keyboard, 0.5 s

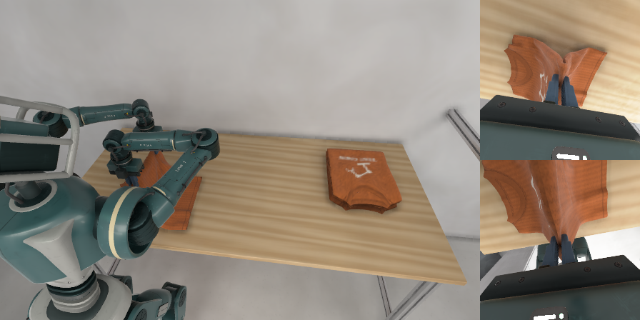R -429 739 700, 0 100 -1, 99 0 -12, 8. L -399 741 902, 0 100 0, 99 0 -15, 8. Base. Camera 1751, -2 67 74, 100 4 0

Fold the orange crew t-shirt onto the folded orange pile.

R> r15 x4 L> r16 x3
